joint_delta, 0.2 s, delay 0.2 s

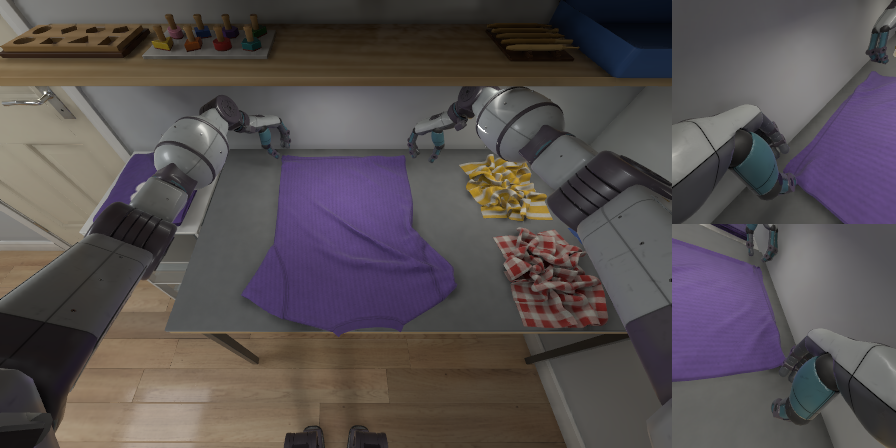R joints 82 31 -65 43 91 -61 -50, 907 -313 863, -8 -9 -99, 62 78 -12, 40, tips 21 27 153, 30 88 155, 6 88 155. L joints 68 22 -33 49 69 -54 -28, 945 203 862, 2 -25 -97, -86 48 -14, 36, tips 21 -30 153, 30 -86 154, 6 -87 154. Torso joints 523. Base. Head 0 54. Camera 155 0 1488, 58 0 -81, 0 -100 0

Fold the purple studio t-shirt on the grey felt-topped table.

R503501500502499499502499t500500500i500500500 L503503496505501500506500t500500500i500499500m500500500 T499 E500500
